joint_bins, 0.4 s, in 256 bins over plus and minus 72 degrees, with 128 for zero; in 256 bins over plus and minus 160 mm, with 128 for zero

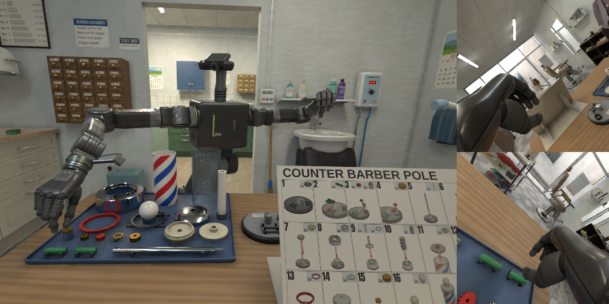R joints 109 91 -115 90 -127 39 -137, 473 -643 92, 15 -18 -97, 88 -41 22, 12, tips 15 28 124, 15 66 126, 6 44 75, -10 40 66, -22 39 60. L joints 84 89 -58 115 141 -37 -45, 441 267 366, 48 -51 -71, -39 60 -69, 16, tips 15 -31 124, 21 -62 125, 4 -62 126, -12 -62 122, -28 -65 109. Torso joints 247. Base. Camera 1103 -506 397, -87 45 -22, 46 89 2

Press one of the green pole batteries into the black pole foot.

126 131 127 129 116 125 135 32 128 128 128 128 128 128 128 128 128 128 128 128 128 128 128 128 128 128 128 128 128 128 42 128 128 128 128 128 128 128 128 128 128 128 128 128 128 128 128 128 128 128
